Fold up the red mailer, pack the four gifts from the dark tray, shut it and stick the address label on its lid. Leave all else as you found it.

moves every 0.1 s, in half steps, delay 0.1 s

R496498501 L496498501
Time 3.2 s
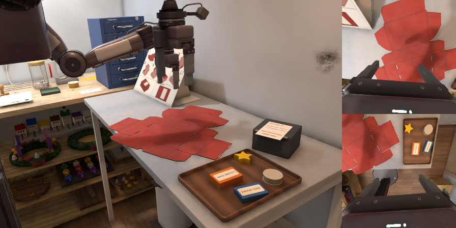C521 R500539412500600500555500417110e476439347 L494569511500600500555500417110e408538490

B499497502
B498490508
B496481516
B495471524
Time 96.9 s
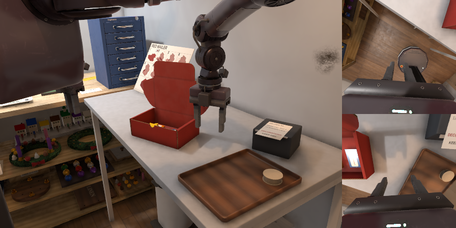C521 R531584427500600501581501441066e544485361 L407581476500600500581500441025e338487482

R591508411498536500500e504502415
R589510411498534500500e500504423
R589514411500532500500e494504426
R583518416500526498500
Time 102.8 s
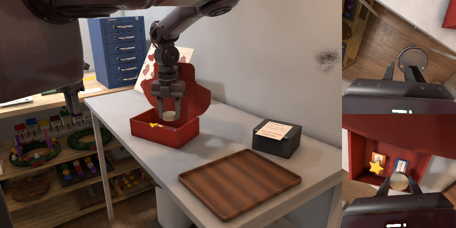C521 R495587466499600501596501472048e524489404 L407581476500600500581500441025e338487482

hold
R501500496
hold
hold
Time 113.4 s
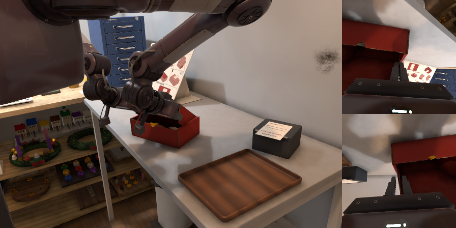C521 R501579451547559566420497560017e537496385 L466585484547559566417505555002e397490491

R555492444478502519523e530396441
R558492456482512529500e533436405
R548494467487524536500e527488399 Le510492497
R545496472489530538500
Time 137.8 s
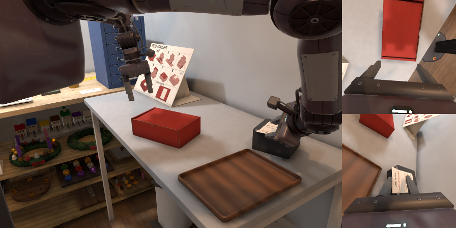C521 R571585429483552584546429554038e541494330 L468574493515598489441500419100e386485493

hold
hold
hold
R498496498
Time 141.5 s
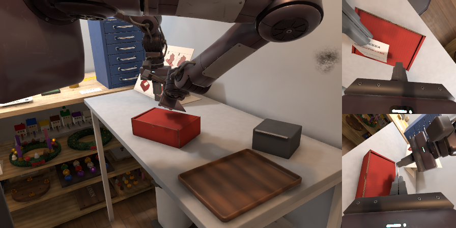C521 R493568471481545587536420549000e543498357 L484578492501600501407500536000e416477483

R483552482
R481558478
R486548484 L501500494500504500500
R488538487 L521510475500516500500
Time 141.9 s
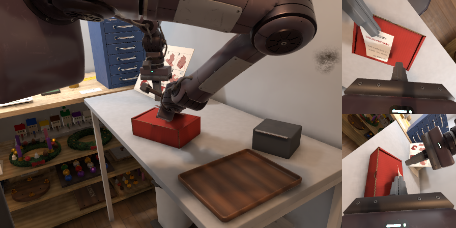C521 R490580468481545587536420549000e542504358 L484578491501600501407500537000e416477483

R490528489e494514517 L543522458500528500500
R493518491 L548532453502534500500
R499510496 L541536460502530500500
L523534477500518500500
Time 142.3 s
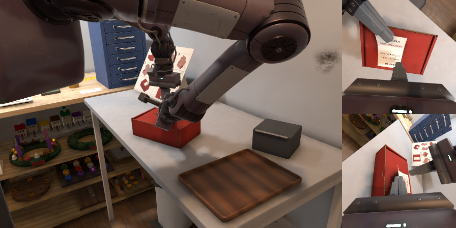C521 R489584466481545587536420549000e541506360 L493584483501600502416500555000e424480477

L507530491
R494498501 L498526498
L494522499
L496516499
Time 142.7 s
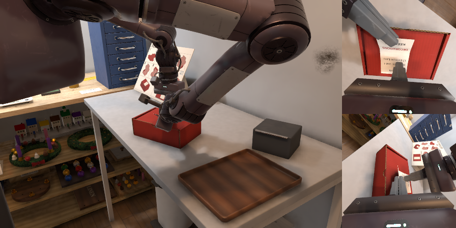C521 R489585466481545587536420549000e541507360 L496590481501600501419500559000e429485474

L496518499
hold
hold
R498500500500500500500
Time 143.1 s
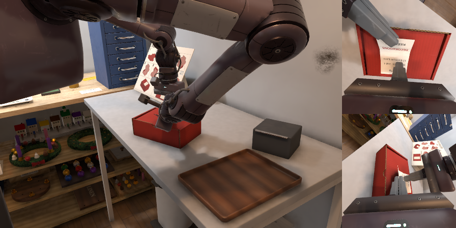C521 R489585466481545587536420549000e541507361 L496590481501600501419500559000e429485473

hold
hold
R500496502
R498500500500500500500
hold
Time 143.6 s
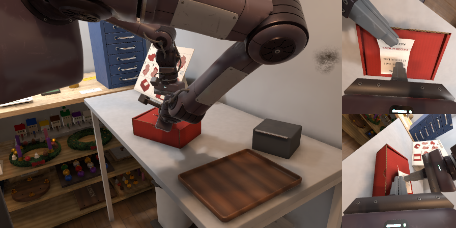C521 R489585466481545587536421549000e541507361 L496591481501600501419500559000e429485473

hold
hold
R498498500500500500516
hold
hold
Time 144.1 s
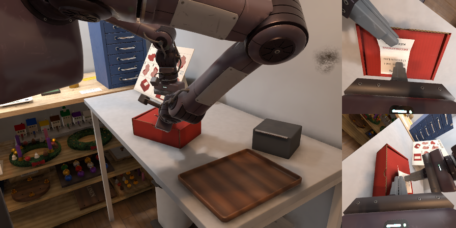C521 R489586466482546587536421549000e541507361 L496591481501600501419500559000e429485473

hold
hold
hold
R497500496
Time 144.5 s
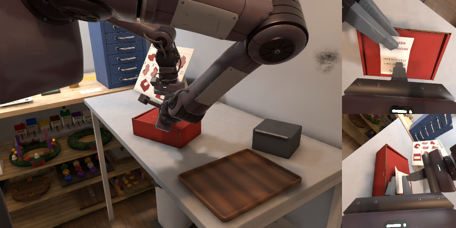C521 R489585466481545587536420549016e541507361 L496591481501600502419500559000e429485473

R490498489 L496516499
R483496480502498500500e499510480
R478496469e498516468
R480496460
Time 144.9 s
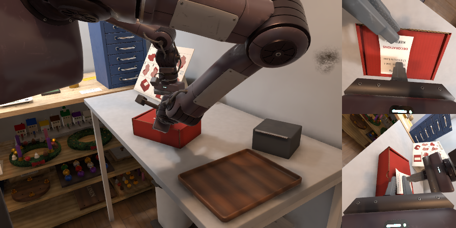C521 R487585463481545587535420549016e541508358 L496591481501600501419500559000e429485473

R498486454
R521476449500500500540 L496514499
R549460447500500500540e502460409 L496502499
R571450444500500500540 L501492496
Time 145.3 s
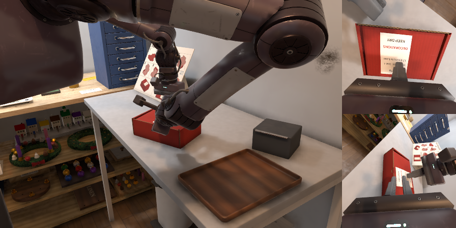C521 R491579451481545587535420549016e542504342 L496591481501600501419500559000e429485473

R583448442500500500540 L518490481
R579452447500500500540 L528492468
R569462456500500500530 L517504475
R554474468 L501514494
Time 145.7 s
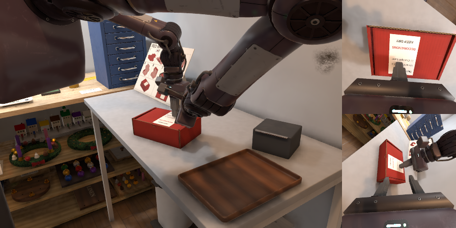C521 R509569439481545587536420549069e537492320 L501590477501600501419500559000e433486470

R530488486 L494516503
L495512505
L495502505
L490492497
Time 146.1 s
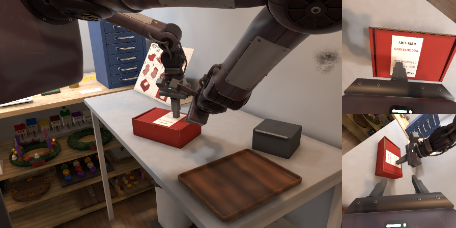C521 R513568437481545587535420549070e535491317 L501591477501600501419500559000e433487469

L467490466
L451492438
L463504455
L486514484
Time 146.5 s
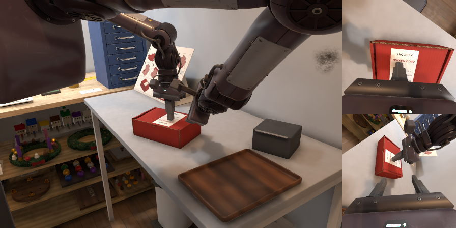C521 R513568437481545587535420549070e535491317 L494590468501600502419500559000e428484474

L496518499
hold
L500500502
L495490505
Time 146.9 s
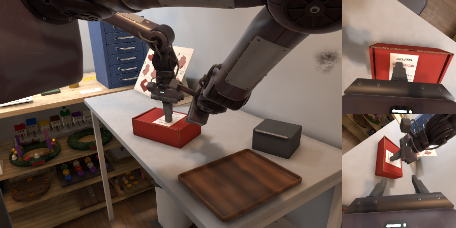C521 R513568437481545587536420549070e535491317 L494591468501600502419500559000e428485474

L476488517
L461492524
L470504516
L487514506
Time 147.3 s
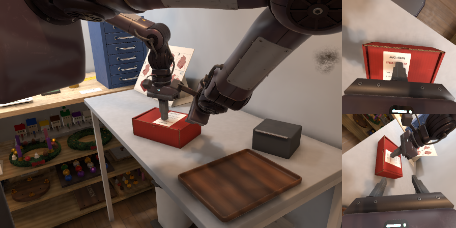C521 R513568437481545587535420549070e535491317 L489590472501600501419500559000e424484478

L498516500
L500508498
L500482498
L496452501500498500540
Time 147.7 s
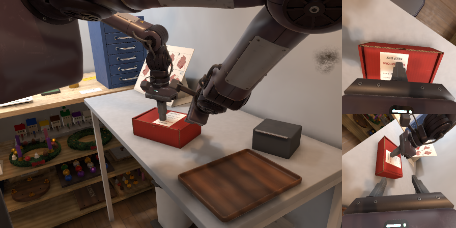C521 R513568437481545587536420549070e535491317 L489590472501600501419500559000e424483478

L478422515500490498540e468448519
L455412524500482498540
L431418538500478500540
L416436550498476500540
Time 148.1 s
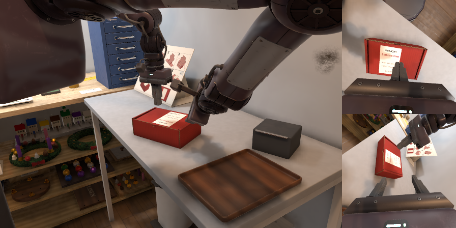C521 R513568437481545587535420549070e535491317 L480572477502600502413500549015e412472484

L413456556498476500540
L419472554498478500540
L431484544500482500527
L450490529500486502500
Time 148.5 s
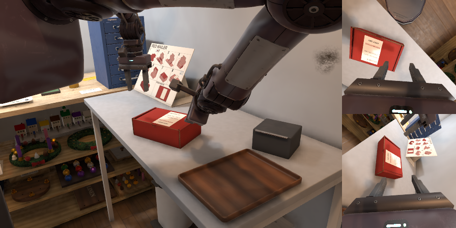C521 R513568438481545587535420549070e535491317 L463566489502600501406501534071e393469490

L472492514
hold
L498500498500500500500
hold
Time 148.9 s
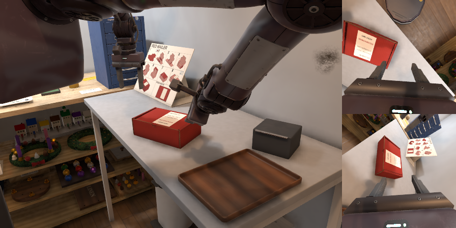C521 R513568437481545587536420549070e535491317 L460565491501600501405501531071e390468491

L498500498
hold
hold
hold
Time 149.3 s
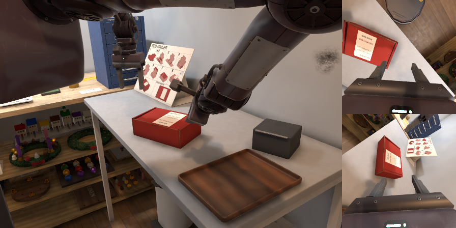C521 R513568437481545587535420549070e535491317 L460565491501600501405501531071e390468491

hold
hold
hold
hold
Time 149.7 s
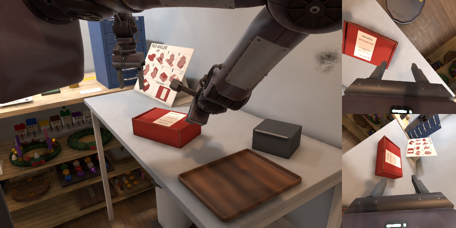C521 R513568437481545587536420549070e535491317 L460565490501600501405501531071e390468491

done
